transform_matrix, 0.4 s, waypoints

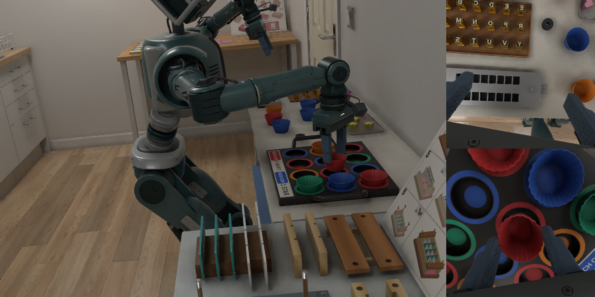R 416 -465 929, 0 1 -100, -71 -70 0, 50. L 336 299 1069, 37 -7 -93, -16 -99 1, 110. Base. Camera 174 -1610 1403, -3 94 -35, 100 -1 -10
right matrix: 0.704 -0.711 -0.002 0.416 -0.711 -0.704 0.007 -0.465 -0.007 -0.004 -1.000 0.929; gripper: 0.050
left matrix: 0.915 -0.158 0.372 0.336 -0.145 -0.987 -0.065 0.299 0.377 0.006 -0.926 1.069; gripper: 0.110
base: 0.000 0.000 0.000

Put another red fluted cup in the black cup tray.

right matrix: 0.703 -0.711 -0.010 0.416 -0.711 -0.703 0.000 -0.463 -0.007 0.007 -1.000 0.899; gripper: 0.048
left matrix: 0.920 -0.147 0.364 0.335 -0.134 -0.989 -0.062 0.299 0.369 0.008 -0.930 1.068
